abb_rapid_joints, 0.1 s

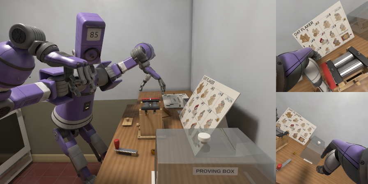R joints 112 75 -36 102 95 -86 4, 487 -340 319, 19 9 -98, 89 41 20, 17, tips 15 24 124, 15 69 125, 7 43 74, -10 40 66. L joints 154 44 -100 120 91 -94 104, 457 131 204, -14 -13 -98, -85 -49 19, 96, tips 15 15 121, 21 -109 122, 4 -110 124, -12 -110 120. Torso joints 370. Base. Camera 911 -657 437, -55 79 -25, 83 56 -6
T_ROB_R: MoveAbsJ [112.5,75.0,-36.4,102.3,95.5,-86.3,3.7], vmax, fine, tool0;
T_ROB_R: g_MoveTo 16.9;
T_ROB_R: Set_thumb [15.4,24.4,124.2];
T_ROB_R: Set_index [15.2,69.3,125.5];
T_ROB_R: Set_middle [6.5,43.3,74.2];
T_ROB_R: Set_ring [-9.9,40.1,65.8];
T_ROB_L: MoveAbsJ [153.9,43.9,-100.1,120.3,91.0,-94.1,104.4], vmax, fine, tool0;
T_ROB_L: g_MoveTo 96.0;
T_ROB_L: Set_thumb [14.9,14.9,121.2];
T_ROB_L: Set_index [21.1,-109.2,122.5];
T_ROB_L: Set_middle [3.9,-109.6,124.1];
T_ROB_L: Set_ring [-12.3,-110.1,119.5];
Set_torso [370.4];
Set_base [0.0,0.0,0.0];

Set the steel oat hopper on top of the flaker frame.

T_ROB_R: g_MoveTo 16.7;
T_ROB_R: Set_thumb [15.4,24.5,124.2];
T_ROB_R: Set_index [15.1,68.8,125.4];
T_ROB_R: Set_middle [6.5,42.8,73.5];
T_ROB_R: Set_ring [-9.9,40.3,65.5];
T_ROB_L: MoveAbsJ [154.5,43.6,-99.2,119.0,92.1,-95.0,103.3], vmax, fine, tool0;
T_ROB_L: Set_thumb [14.9,15.5,122.0];
T_ROB_L: Set_index [21.2,-109.0,122.6];
T_ROB_L: Set_middle [4.0,-109.8,124.0];
T_ROB_L: Set_ring [-12.2,-110.1,119.5];
Set_base [0.0,-0.2,0.0];
